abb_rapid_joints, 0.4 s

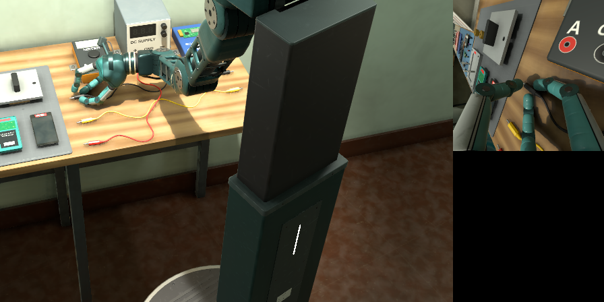R joints 17 25 42 95 -75 67, 588 66 19, 41 63 -66, -36 -55 -75, 21, tips 0 -20 152, 16 9 151, -16 9 152. Torso joints 691. Base. Camera -767 811 1311, 51 -50 -70, -64 -76 8
MoveAbsJ [17.0,25.1,42.4,95.0,-74.7,67.3], vmax, fine, tool0;
g_MoveTo 20.7;
Set_thumb [0.0,-19.5,151.6];
Set_index [15.8,9.1,151.2];
Set_middle [-15.8,9.1,151.5];
Set_torso [690.8];
Set_base [0.0,0.0,0.0];

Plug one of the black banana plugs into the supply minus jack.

MoveAbsJ [17.0,26.4,38.5,95.7,-74.9,64.4], vmax, fine, tool0;
g_MoveTo 7.7;
Set_thumb [0.0,5.3,138.2];
Set_index [-13.4,-8.0,130.3];
Set_middle [13.9,-8.0,130.5];
Set_base [-0.1,0.0,0.0];
